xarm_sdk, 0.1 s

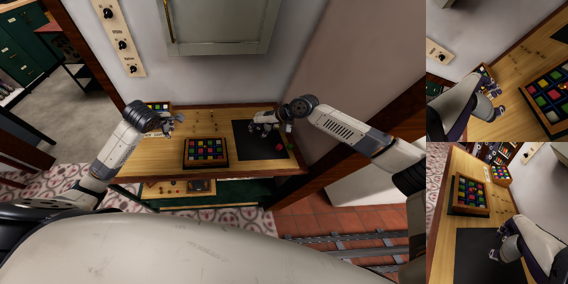R 565 -102 133, 0 0 -100, 35 94 0, 18, tips 15 24 125, 15 70 126, 6 43 74, -10 40 66, -22 39 59. L 470 276 164, 0 0 -100, -97 -24 0, 26, tips 15 -26 124, 24 -67 125, 7 -68 125, -10 -40 66, -21 -39 60. Base. Camera 121 14 643, 57 11 -81, 20 -98 0
right.set_servo_cartesian([564.9, -101.5, 133.5, 179.9, -0.2, 159.6])
right.set_gripper_position(155)
right.move_thumb(15.2, 23.9, 124.9)
right.move_index(14.9, 69.9, 125.5)
right.move_middle(6.3, 43.0, 74.2)
right.move_ring(-9.8, 39.9, 65.6)
right.move_little(-21.6, 39.4, 59.2)
left.set_servo_cartesian([470.3, 276.5, 164.3, -180.0, -0.1, -76.0])
left.set_gripper_position(230)
left.move_thumb(14.7, -26.5, 124.1)
left.move_index(23.7, -67.4, 125.3)
left.move_middle(6.7, -67.5, 125.4)
left.move_ring(-9.7, -40.3, 66.0)
left.move_little(-21.4, -38.7, 59.6)
base.move(0.0, 0.0, 0.0)

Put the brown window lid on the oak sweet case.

finish()
